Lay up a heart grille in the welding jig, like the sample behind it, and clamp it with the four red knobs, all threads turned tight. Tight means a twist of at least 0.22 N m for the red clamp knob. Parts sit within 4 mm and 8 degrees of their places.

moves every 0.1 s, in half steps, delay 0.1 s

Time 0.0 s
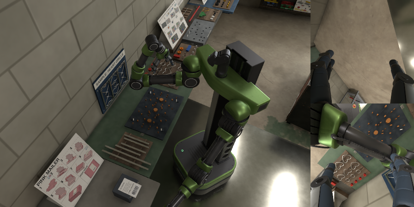C550 R504768555500600500411500455126t500425646i512574647m488574647e457793549 L489928327467588465582545536126t500575645i512426647m488426647e552849398

R503502501
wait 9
R503500501 L503500501
R503494501e499492498 L503494501e500494500
R502486499e499484498 L503488501e500486500
R502478499e499476498 L500478500e499476498
R503472501e499470498 L500472500e499468498
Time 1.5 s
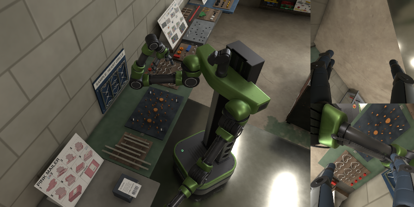C550 R504767555500600500411500455126t500425646i512574647m488574647e457792549 L489927327467588465582545536126t500575645i512426647m488426647e553848398

R503464501e500462500 L500464500e500460500
R503458501e500456500 L502456499e500454500
R503450501e500448500 L503448501e501452502
R503444501e499440498 L503442501e503452501
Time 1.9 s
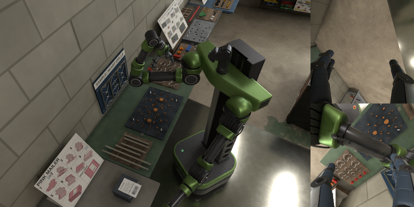C550 R504760555500600500411500455126t500425646i512574647m488574647e457786549 L489920327467588465582545536126t500575645i512426647m488426647e552842398

R503442501e499438498 L501440502e503452501
R503444501e499442498 L500444500e501450502
R502448499e499446498 L500448500e500450500
R502452499e499450498 L502452499e500450500
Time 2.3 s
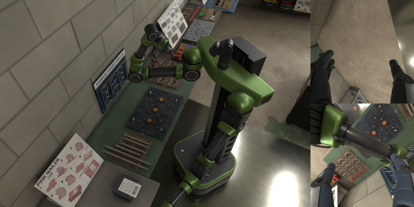C550 R504749555500600500411500455126t500425646i512574647m488574647e457775549 L489910327467588465582545536126t500575645i512426647m488426647e553834399

R503452501e500450500 L503452501e500450500
R503452501e500450500 L503450501e500448500
R503450501e500448500 L501448502e500446500
R503452501e500450500 L500450500e499446498
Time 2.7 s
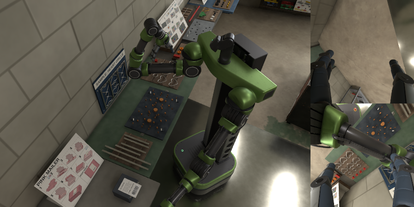C550 R504741555500600500411500455126t500425646i512574647m488574647e457766549 L489901327467588465582545536126t500575645i512426647m488426647e553825399

R503450501e500448500 L500450500e500448500
R503452501e500450500 L502452499e500450500
R503452501e499450498 L503452501e500450500
R503454501e499452498 L503452501e500448500
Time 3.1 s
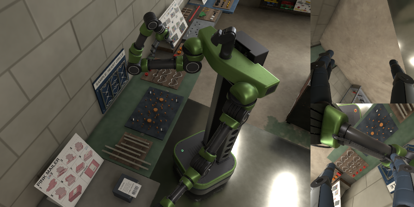C550 R504732555500600500411500455126t500425646i512574647m488574647e457757549 L489892327467588465582545536126t500575645i512426647m488426647e553816399

R503450501e499448498 L501450502e500448500
R503450501e499448498 L500450500e500448500
R503450501e499448498 L500450500e500450500
R503456501e499454498 L502454499e499450498
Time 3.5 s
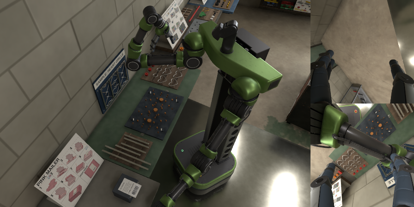C550 R504723555500600500411500455126t500425646i512574647m488574647e457749549 L489883327467588465582545536126t500575645i512426647m488426647e553807399

R502456499e499454498 L503454501e499450498
R502452499e499450498 L503450501e500450500
R503450501e499446498 L502448499e500448500
R503450501e500448500 L502450499e500448500
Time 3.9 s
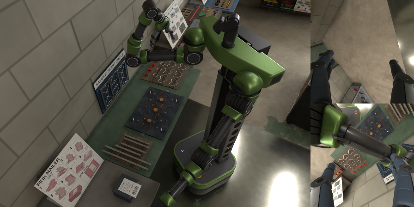C550 R504714555500600500411500455126t500425646i512574647m488574647e457740549 L489874327467588465582545536126t500575645i512426647m488426647e553799399

R503452501e500450500 L502452499e499448498
R503454501e500452500 L501454502e499448498
R503450501e500448500 L501450502e500448500
R503452501e500450500 L501450502e500448500
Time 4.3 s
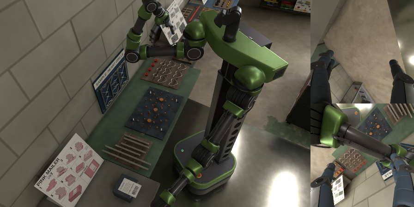C550 R504705555500600500411500455126t500425646i512574647m488574647e457731549 L489866327467588465582545536126t500575645i512426647m488426647e553790399

R503450501e499448498 L502448499e500448500
R503450501e499448498 L503450501e500450500
R503452501e499450498 L502452499e499448498
R503452501e499450498 L501452502e500448500
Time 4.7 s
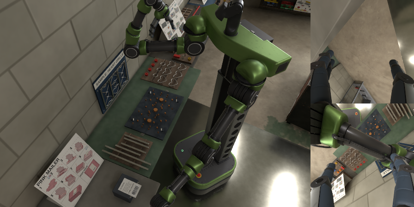C550 R503696555500600500411500455126t500425646i512574647m488574647e457722549 L489857327467588465582545536126t500575645i512426647m488426647e553781399

R503450501e500448500 L500450500e500448500
R503452501e499450498 L501452502e500448500
R503450501e499448498 L503450501e500448500
R503450501e499448498 L503450501e500446500
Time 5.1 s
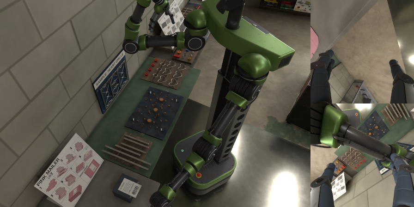C550 R503688555500600500411500455126t500425646i512574647m488574647e457713549 L489848327467588465582545536126t500575645i512426647m488426647e553772399

R503450501e499448498 L502448499e499446498
R503452501e499448498 L502450499e499448498
R503452501e499450498 L502450499e500450500
R503452501e499450498 L503450501e500450500
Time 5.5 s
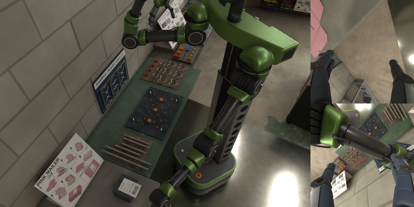C550 R503679555500600500411500455126t500425646i512574647m488574647e457705549 L489839327467588465582545536126t500575645i512426647m488426647e553763399

R503454501e499452498 L503454501e497446499
R504462501e502460499 L503460501e497442497
R504470501e501468497 L501470502e497450497
R503478501 L500476500e497466497
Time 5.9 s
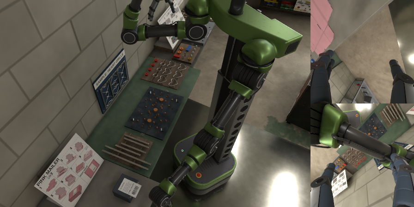C550 R503671555500600500411500455126t500425646i512574647m488574647e457696549 L489831327467588465582545537126t500575645i512426647m488426647e553754399

R503486501 L500486500e497482499
Le500492500
hold
hold
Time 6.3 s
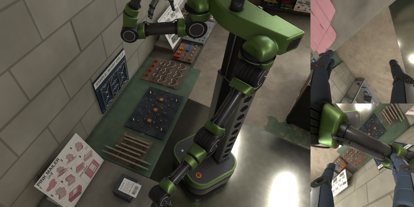C550 R503668555500600500411500455126t500425646i512574647m488574647e457693549 L489829327467588465582545536126t500575645i512426647m488426647e552749398

L503498501
R503496501e499494498 L503494501e500494500
R503482501e499480498 L503482501e500480500
R503466501e499464498 L502464499e499462498
R503448501e499446498 L502448499e500454500
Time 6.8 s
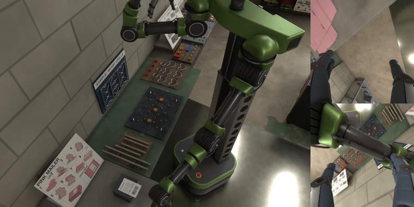C550 R503666555500600500411500455126t500425646i512574647m488574647e457692549 L489827327467588465582545536126t500575645i512426647m488426647e553748398

R504440501e499438498 L503438501e503452501
R504440501e499438498 L503440501e501450502
R503446501e499444498 L501446502e500448500
R503448501e499446498 L501448502e500448500
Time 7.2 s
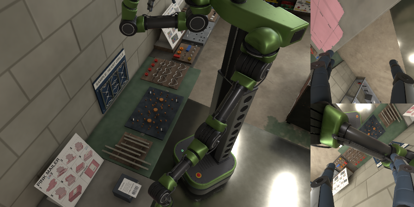C550 R504656555500600500411500455126t500425646i512574647m488574647e457682549 L489816327467588465582545536126t500575645i512426647m488426647e553740399

R503450501e500448500 L503450501e500448500
R503454501e500452500 L503454501e499446498
R503468501e502466499 L503466501e496446495
R503484501
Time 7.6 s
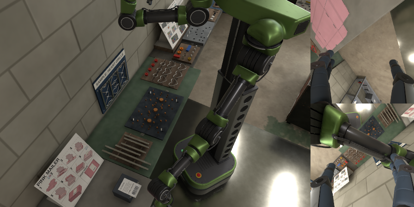C550 R503647555500600500411500455126t500425646i512574647m488574647e457673549 L489808327467588465582545536126t500575645i512426647m488426647e553731399

hold
hold
hold
hold
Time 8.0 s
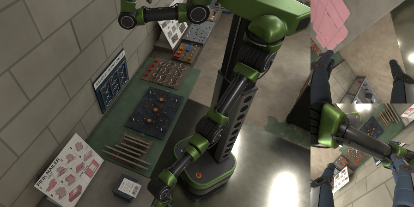C550 R503646555500600500411500455126t500425646i512574647m488574647e457671549 L489807327467588465582545536126t500575645i512426647m488426647e552727398

hold
R501506504503498497500t500506500i500494500m500494500 L512500505t500494500i500506500m500506500
R496514508508496491500t500512500i500488500m500488500 L526502510502502499500t500488500i500512500m500512500
R487528511517490482500i500489500m500489500 L551508521503504497500t500488500i500512500m500512500
R476540516529482474500t500511499i500490499m500490499 L574510533504506494500t500489500i500511500m500511500
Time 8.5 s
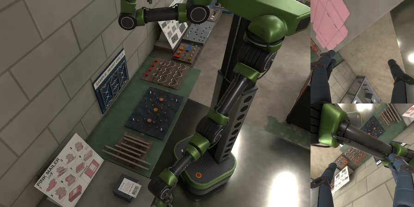C550 R503647555502600502411503454119t500431646i512567647m488567647e457673548 L490806328467588466582545536120t500569646i512432647m488432647e554729399

R460558519542472467500t500511500i500489500m500489500 L600514543506506494500t500489500i500511500m500511500
R445572520553464464500t500511500i500489500m500489500 L620516552508508491500t500489500i500511500m500511500
R428586513564452463500t500512500i500488500m500488500 L632518558510508491500t500489500i500511500m500511500
R416596506569442465500t500511498i500489498m500489498 L635518561509510489500t500489500i500511500m500511500
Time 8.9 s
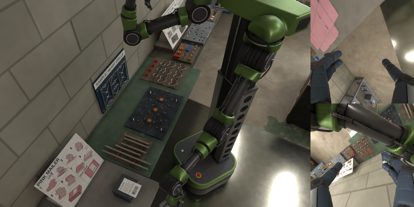C550 R497656559519595525422530446092t500445646i512554647m488554647e463694535 L506808334469590470585540535092t500555646i512446647m488446647e566740408

R408608494570434471500t500511494i500489494m500489494 L638518563509510489500t500489500i500511500m500511500
R404616483565428475500t500512488i500488488m500488488 L640518562509510489500t500489500i500511500m500511500
R409626473560426478500t500509499i500494500m500494500 L638518563509510489500t500489500i500512500m500512500
R416632468555426480500t500502497i500499497m500499497 L638518563509510489500t500488500i500512500m500512500
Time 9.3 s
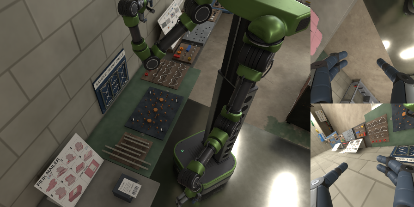C550 R481673560518571568453567443062t500459640i512539641m488539641e488727521 L530812345474594477589533531066t500542646i512459647m488459647e582749421

R426640467548426480500t500504499i500498499m500498499 L637518561509510489500t500488500i500512500m500512500
R435646467542428480500t500514494i500489495m500489495 L637518561509508489500t500487500i500513500m500513500
R445652472538430481500t500501496i500499497m500499497 L636518563509508489500t500494500i500505500m500505500
R451654478536432480500t500506498i500496499m500496499 L636518563508508487500t500491497i500507498m500507498
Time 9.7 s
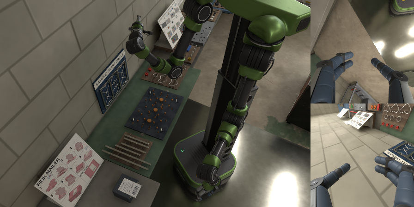C550 R466696554490545589487588454050t500467637i512534638m488534638e521748527 L554814356478596483593526527038t500528646i512473647m488473647e594754434

R457656484533432479500t500493498i500504497m500504497 L638518562508510487500t500496500i500504500m500504500
R461656490531432477500t500503498i500498499m500498499 L637518561508510487500t500492498i500506499m500506499
R460656492529432478500t500495499i500503498m500503498 L635520561508510487500t500484494i500513496m500513496
R458654493526432477500t500503498i500498499m500498499 L635520561506510487500t500498500i500502500m500502500
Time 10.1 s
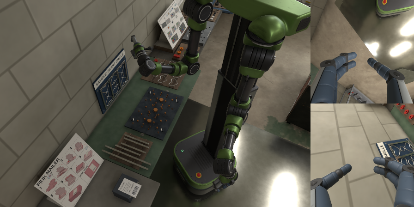C550 R456722550458529586514596474048t500468634i512532635m488532635e549754542 L578817367484598490596518523024t500520645i512479646m488479646e601754448

R454654488521434474500t500496500i500502499m500502499 L635520561506510487500t500491497i500508498m500508498
R452652482516434472500i500502499m500502499 L635518561506510487500t500508504i500495503m500495503
R452650474511434469500 L635518561506510486500i500496502m500496502
R450648468508434466500t500498500 L630518559506508486500t500508503
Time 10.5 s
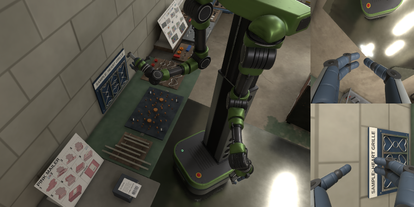C550 R448749548431526568534594498050t500466633i512533634m488533634e567752553 L602820377490599495598511518008t500512643i512486645m488486645e602753462

R452646463504438461500 L618518552506508487500
R455644460501440458500 L600516543505506488500i500499500m500499500
R462644460497442451500 L574512533503506491500
R469638462494446449500 L549510520
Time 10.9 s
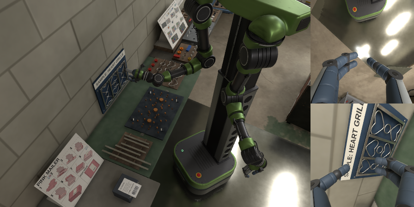C550 R439775541418541540551584518053t500464633i512535634m488535634e573751552 L623823387497600499599503513021t500520646i512481647m488481647e597751469

R481604475495460459500 L526506510501502496500
R492566488497476472500
R499538496498488482500
R501526497498492486500
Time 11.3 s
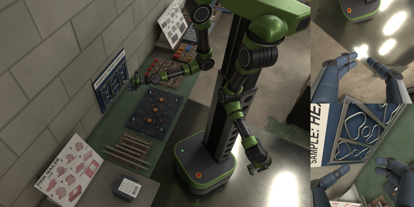C550 R436796535424562518565570531053t500464633i512535634m488535634e572752548 L630824390499600500599501511021t500520646i512481647m488481647e594751470

R502526499498494486500
R503528501499492485500
R502526499498492488500
R502520499499494492500
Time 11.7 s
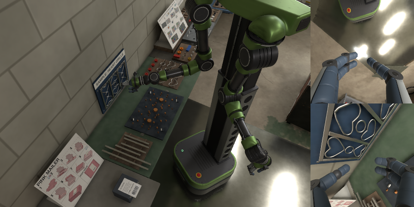C550 R436800535429569513569565533053t500464633i512535634m488535634e571752547 L630824390500600500599500511021t500520646i512481647m488481647e594751470

R501514497
hold
R500506500
L500502500
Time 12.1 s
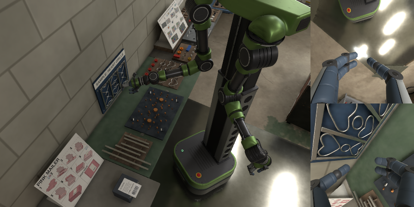C550 R436803534431571511570562535053t500464633i512535634m488535634e570752546 L630824390500600500599500511021t500520646i512481647m488481647e594751470

hold
hold
hold
hold
L502504499
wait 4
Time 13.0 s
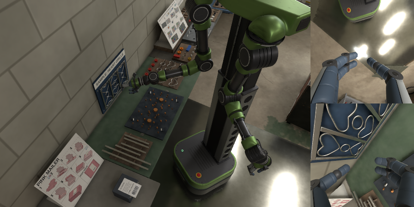C550 R436803534431572511570562535053t500464633i512535634m488535634e570752546 L630824390500600500599500511021t500520646i512481647m488481647e594751470

R500506500499498498500
R501510496498492494500
R501520489498486488500
R503532484496480480500
R512548484496476468500
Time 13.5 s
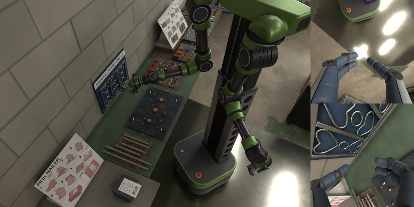C550 R436805533434574507571560538053t500464633i512535634m488535634e569752546 L630824390500600500599500511021t500520646i512481647m488481647e594751470

R525562492497476457500
R542574507497480446500
R559576525499486437500
R570572540499494433500
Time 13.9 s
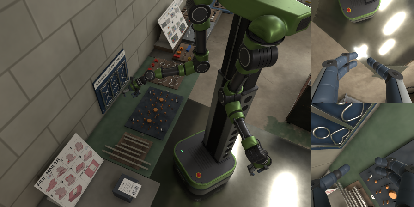C550 R442816532455589497578541547053t500464633i512535634m488535634e565753544 L630824390500600500599500511021t500520646i512481647m488481647e594751470

R575562549502502436500
R571546551505508444500
R560532544504508454500
R539518529503506470500
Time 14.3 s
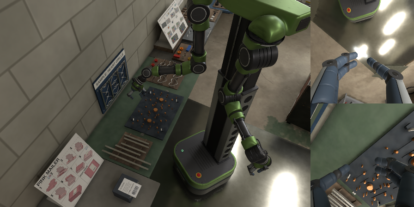C550 R455826540490599499588510546053t500464633i512535634m488535634e560754543 L630824390500600500599500511021t500520646i512481647m488481647e594751470

R519508515501504485500
R508504506502502493500
hold
hold
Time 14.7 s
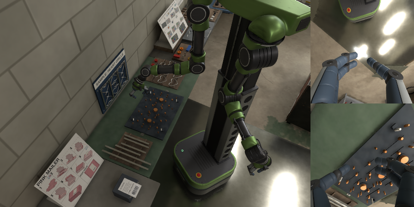C550 R459828543500600500590500544053t500464633i512535634m488535634e559754543 L630824390500600500599500511021t500520646i512481647m488481647e594751470

hold
B500500498
B501499491
B503497480
B504495469
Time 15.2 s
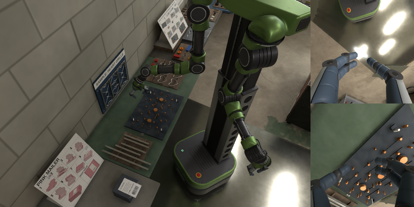C550 R459828544500600500590500543053t500464633i512535634m488535634e559754543 L629824389500600500599500510021t500520646i512481647m488481647e594751470

B505493460
B506492451
B507491443
R500502500 B507490436
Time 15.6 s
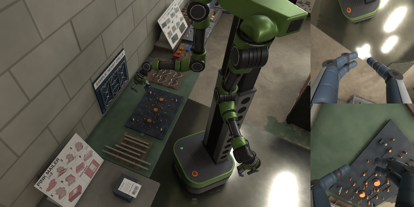C550 R462828561500600500594500533053t500464633i512535634m488535634e560754548 L612824388500600500600500499021t500520646i512481647m488481647e587751472

B508489430
B508489426
B509488423
B509488421
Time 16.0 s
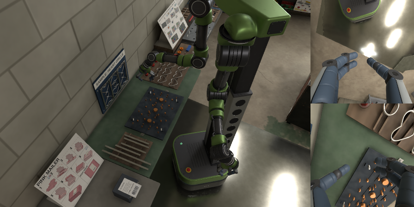C550 R471828590500600500599500513053t500464633i512535634m488535634e565754557 L583824389500600500598500478021t500520646i512481647m488481647e576751476

B509487420
B509487421
B509488423
B508489427
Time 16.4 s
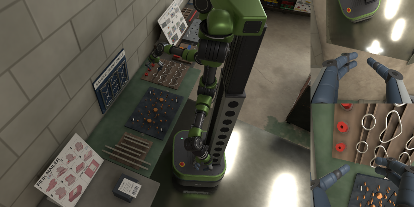C550 R490828620500600500599500489053t500464633i512535634m488535634e573754565 L550824398500600500590500456021t500520646i512481647m488481647e564751485

B508490433
B507491440
B506492447
B505493455
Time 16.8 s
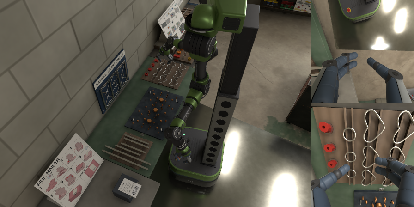C550 R511828641500600500595500468053t500464633i512535634m488535634e581754571 L525824412500600500579500438021t500520646i512481647m488481647e556751494

B505494464
B503496475
B502498485
hold
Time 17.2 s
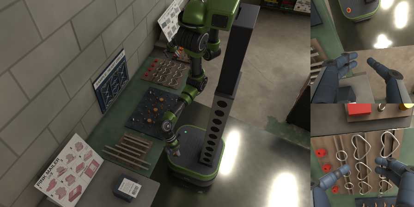C550 R524828651500600500591500458053t500464633i512535634m488535634e586754573 L512824422500600500571500430021t500520646i512481647m488481647e552751499

hold
hold
hold
hold
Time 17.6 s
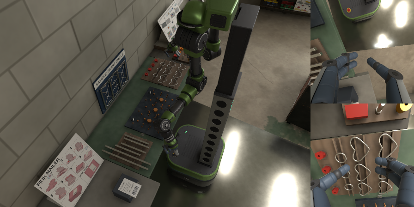C550 R525828651500600500590500457053t500464633i512535634m488535634e587754573 L511824422500600500571500429021t500520646i512481647m488481647e552751500

E504500
E523502
E554505
E588508
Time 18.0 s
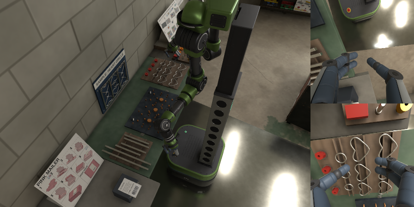C550 R525828651500600500590500457053t500464633i512535634m488535634e587754573 L511824422500600500571500429021t500520646i512481647m488481647e552751500

E613510
E624511
E617510
E593508
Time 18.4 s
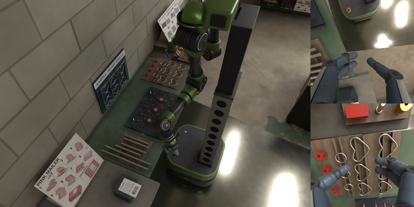C550 R525828651500600500590500457053t500464633i512535634m488535634e587754573 L511824422500600500571500429021t500520646i512481647m488481647e552751500

E558505
hold
hold
hold
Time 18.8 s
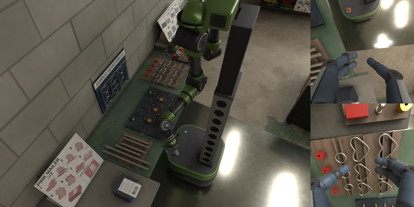C550 R525828651500600500590500457053t500464633i512535634m488535634e587754573 L511824422500600500571500429021t500520646i512481647m488481647e552751500

hold
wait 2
R501516502
R503532505
R506558513
